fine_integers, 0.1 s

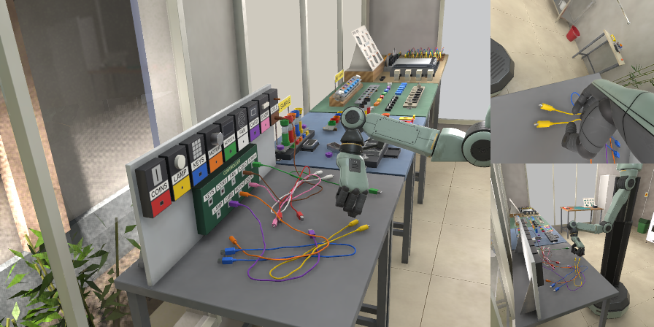R 482 -287 915, 22 -21 -95, 28 95 -14, 10, tips 22 36 128, 24 77 130, 8 52 89, -13 48 79. Base. Camera 1082 766 1550, -26 -89 -36, -95 31 -8
48160,-28739,91515,3795,28543,-2598,956,2216,3593,12841,2371,7721,13024,822,5198,8910,-1339,4800,7928,0,0,0

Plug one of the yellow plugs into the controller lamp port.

48771,-26395,89842,93,28101,-2158,1010,2206,3542,12842,2337,7706,13024,822,5202,8923,-1351,4764,7881,-21,0,-4
